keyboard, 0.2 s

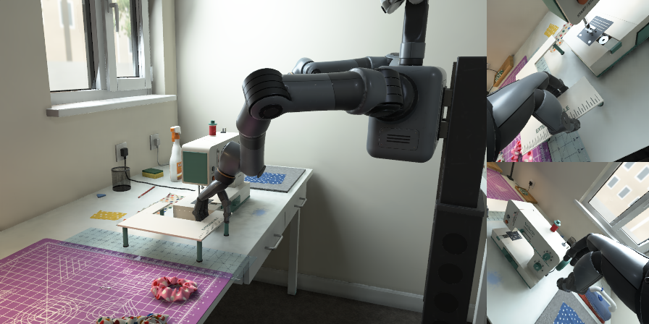R 115 170 1619, -18 98 0, -98 -18 -1, 39, tips 17 19 124, 26 74 125, 6 75 125, -13 40 67. L -81 468 1179, 17 97 -16, 92 -21 -33, 44, tips 17 -13 124, 26 -76 124, 6 -72 124, -16 -80 121. Base. Camera 549, 0 23 97, 100 -1 0

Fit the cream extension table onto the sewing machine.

L> f2 w6 q1 x15
